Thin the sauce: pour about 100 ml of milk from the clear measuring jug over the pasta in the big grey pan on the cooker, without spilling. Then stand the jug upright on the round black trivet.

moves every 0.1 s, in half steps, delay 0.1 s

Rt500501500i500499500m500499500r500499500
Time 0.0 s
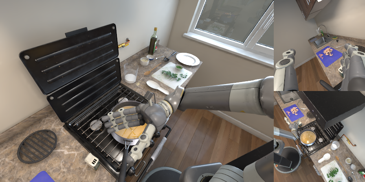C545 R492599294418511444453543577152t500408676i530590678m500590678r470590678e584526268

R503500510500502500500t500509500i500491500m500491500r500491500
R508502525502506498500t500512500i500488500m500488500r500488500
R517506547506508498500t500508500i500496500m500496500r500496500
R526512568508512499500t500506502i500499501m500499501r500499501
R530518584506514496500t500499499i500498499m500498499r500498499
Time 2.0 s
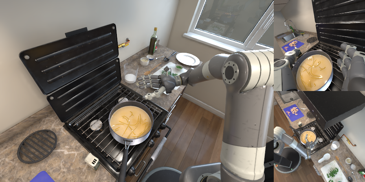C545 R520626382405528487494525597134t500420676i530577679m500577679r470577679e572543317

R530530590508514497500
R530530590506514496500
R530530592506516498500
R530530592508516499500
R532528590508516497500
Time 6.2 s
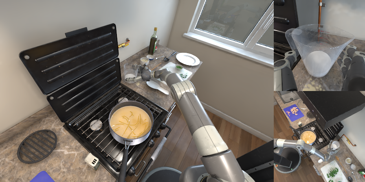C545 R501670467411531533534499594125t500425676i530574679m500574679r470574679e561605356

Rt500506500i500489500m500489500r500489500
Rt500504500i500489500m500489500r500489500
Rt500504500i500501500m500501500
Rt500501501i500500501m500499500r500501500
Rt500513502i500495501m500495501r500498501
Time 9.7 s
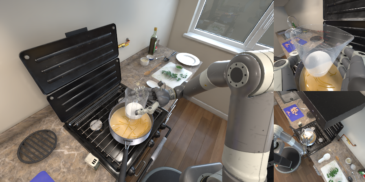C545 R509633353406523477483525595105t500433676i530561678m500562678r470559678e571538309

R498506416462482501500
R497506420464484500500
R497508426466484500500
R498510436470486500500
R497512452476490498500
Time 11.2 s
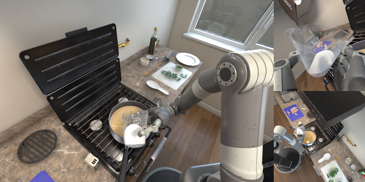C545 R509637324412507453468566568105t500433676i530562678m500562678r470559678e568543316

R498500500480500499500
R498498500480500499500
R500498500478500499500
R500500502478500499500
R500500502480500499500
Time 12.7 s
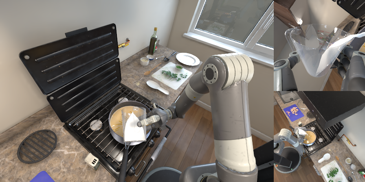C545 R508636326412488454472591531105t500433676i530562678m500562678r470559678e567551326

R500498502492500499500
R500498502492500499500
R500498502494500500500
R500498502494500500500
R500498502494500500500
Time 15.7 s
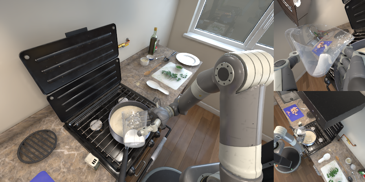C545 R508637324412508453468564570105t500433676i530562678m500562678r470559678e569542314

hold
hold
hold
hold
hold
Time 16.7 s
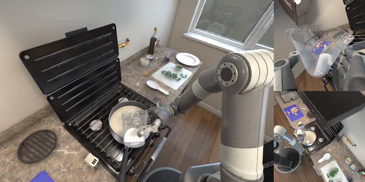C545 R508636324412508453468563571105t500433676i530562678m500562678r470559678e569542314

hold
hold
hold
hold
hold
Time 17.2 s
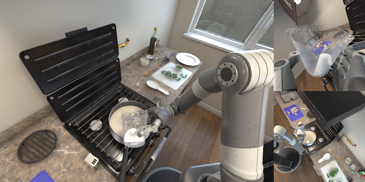C545 R508636324412508453468563571105t500433676i530562678m500562678r470559678e569542314

hold
hold
hold
R494494502506500500500
R486488503512500501500
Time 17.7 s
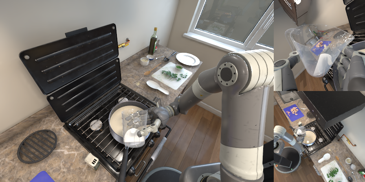C545 R508636324412509453468562571105t500433676i530562678m500562678r470559678e569541313

R476488502520500501500
R466490504528500504500
R460492505532502504500
R456494505532502502500
R454494505534502502500
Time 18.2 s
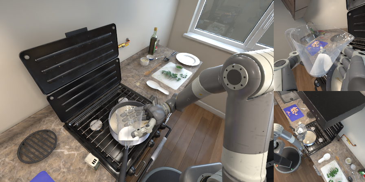C545 R499634326412517456467543584105t500433676i530562678m500562678r470559678e567537305

R450496505534504502500
R445498506534506502500
R441500506534506502500
R429500505532506500500
R416502502530508500500
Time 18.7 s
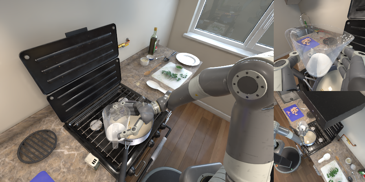C545 R484634327410527466469513594105t500433676i530562678m500562678r470559678e564534296

R406504500522510501500
R402506497512510501500
R402510495504512498500
R400512489500512500500
R401514483500512500500t500532498i500480499m500480499r500483499
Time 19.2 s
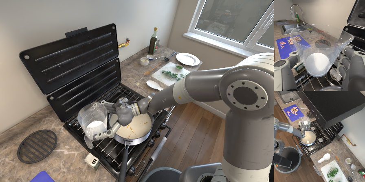C545 R457636327408531478477500597105t500433676i530562678m500562678r470559678e554536294

R401516481500512500500
R403516480500512500500
R403520476500510500500
R404520472500510500500
R406522470500510500500
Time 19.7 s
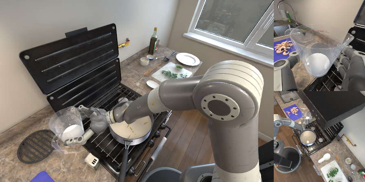C545 R430641321406531486485499599105t500433676i530561678m500561678r470558678e540542292

R408524468500510500500
R408526468500510500500t500531499i500482500m500482500r500484500
R406528470500510500500
R410530472500508502500e443544490
R421530481500506502500
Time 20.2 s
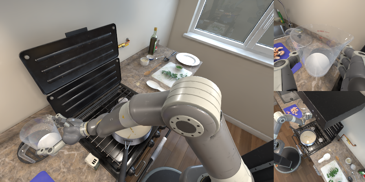C545 R404649312405531494494499600105t500433676i530561678m500561678r470558678e524552288

R434526492500504500500
R452520501
R470516506500502500500
hold
R498500502
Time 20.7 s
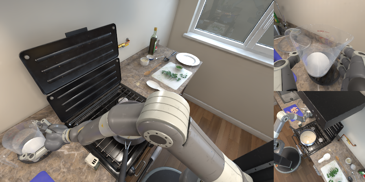C545 R390655311405531497496500600105t500433676i530561678m500561678r470558678e516560288

hold
hold
R493504508
R487508517
R480516525
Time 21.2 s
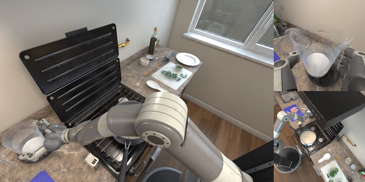C545 R389656312405531497496499600105t500433676i530561678m500561678r470558678e515561289

R478522525
R481526519
R487528513
R493526510
R498522506
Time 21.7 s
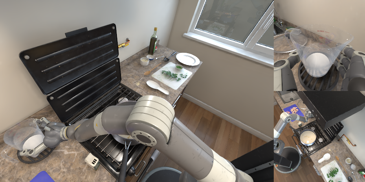C545 R384663317405531496496500600105t500433676i530561678m500561678r470558678e510569292

R500512502
R502508500
hold
hold
R500504498t500515500i500491500m500491500r500492500
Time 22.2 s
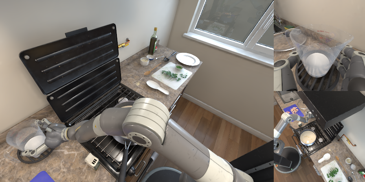C545 R383665318405531497496500600105t500433676i530561678m500561678r470558678e509571292

Rt500499500i500499500m500499500r500500501
Rt500499500i500501500m500501500r500502500
R502502500t500498500i500503500m500503500r500503500
R502502500t500497500i500504500m500504500r500504500
Rt500494500i500508500m500508500r500510500
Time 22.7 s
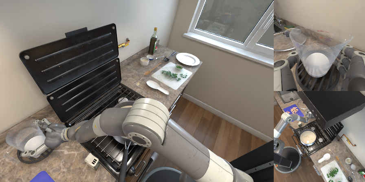C545 R384666318405531497496500600111t500430675i530563678m500564678r470560678e509571292

Rt500489500i500514500m500514500r500517500
Rt500491500
Rt500495500
Rm500502500
hold
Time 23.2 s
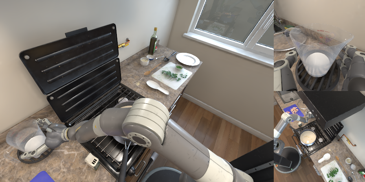C545 R384666318405531497496500600134t500420676i530577678m500577678r470577678e509571292

hold
hold
hold
R504500500
R514498501
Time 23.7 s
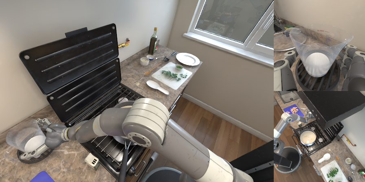C545 R384666318405531497496500600135t500420675i530577678m500578678r470577678e509571292

R526496502e514484507
R540496501
R552494501
R558488498
R564480498
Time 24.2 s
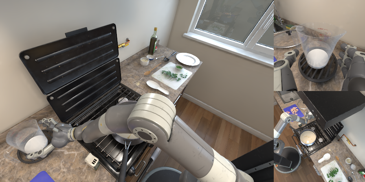C545 R394665318405531497497499600135t500420675i530577678m500578678r470577678e515564292

R568476501
R568470499
R569464495
R567456490e553450493
R563454488e557452492
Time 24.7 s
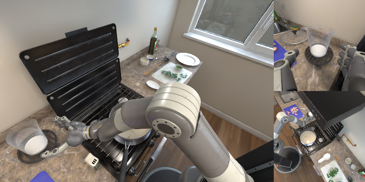C545 R413656318405531497497499600135t500420675i530577678m500578678r470577678e527551290

R551458489
R537468490
R520480493
hold
hold
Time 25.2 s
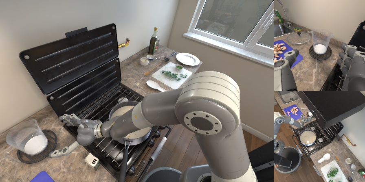C545 R424648315405531497497499600135t500420675i530577678m500578678r470577678e535544288

hold
hold
hold
hold
hold
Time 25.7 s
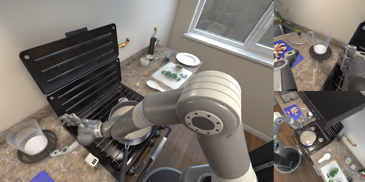C545 R424648315405531497496499600135t500420675i530577678m500578678r470577678e535544288

hold
hold
hold
hold
hold
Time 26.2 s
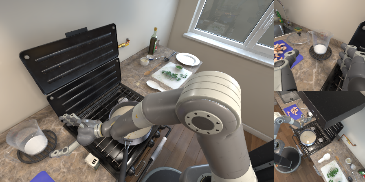C545 R423648315405531497496500600135t500420675i530577678m500578678r470577678e535544288

hold
hold
hold
hold
hold
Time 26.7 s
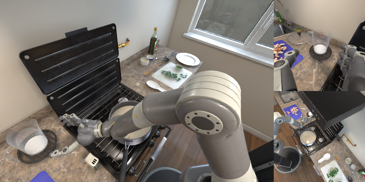C545 R423648315405531497496500600135t500420675i530577678m500578678r470577678e535544288

done
